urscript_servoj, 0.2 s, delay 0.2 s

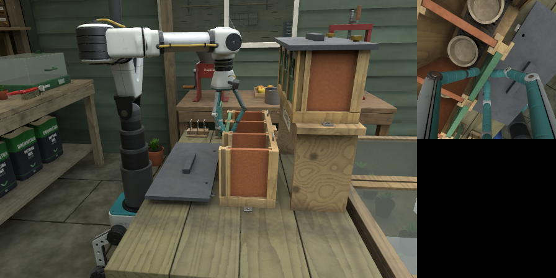R joints 116 75 -113 97 -85 87 23, 487 -412 165, 3 1 -100, -100 3 -3, 19, tips 0 -21 199, 11 8 198, -11 8 198. Torso joints 338. Base. Camera 525 -1364 500, -10 93 -36, 100 9 -2
servoj([2.0217, 1.3167, -1.9706, 1.6994, -1.4810, 1.5161, 0.3953])
rq_move(227)
set_thumb([0.000, -0.021, 0.199])
set_index([0.011, 0.008, 0.198])
set_middle([-0.011, 0.008, 0.198])
set_torso([0.338])
set_base([0.000, 0.000, 0.0000])

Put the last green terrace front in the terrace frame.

servoj([2.0443, 1.3140, -1.9528, 1.6974, -1.4697, 1.5544, 0.3970])
rq_move(208)
set_thumb([0.000, -0.023, 0.200])
set_index([0.020, 0.011, 0.199])
set_middle([-0.019, 0.011, 0.199])
set_base([0.000, 0.000, 0.0002])
